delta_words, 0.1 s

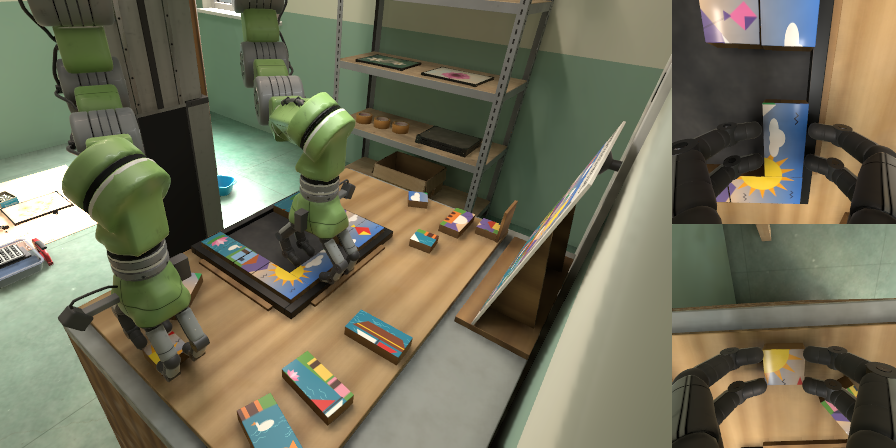R -206 448 351, 0 100 0, -77 0 64, 38, tips 18 -27 130, 18 27 130, -18 27 130, -18 -26 130. L -11 443 530, 0 100 0, 79 0 -62, 45, tips 18 31 131, 18 -30 130, -18 -30 130, -18 30 130. Base. Camera 1323, 3 55 83, 100 -5 0

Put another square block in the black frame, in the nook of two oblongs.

R up 1 close 15t500502499i500496499m500496499r500503499 L up 2 near 1 open 2t500500500i500499500m500498500r500502500 B500500500
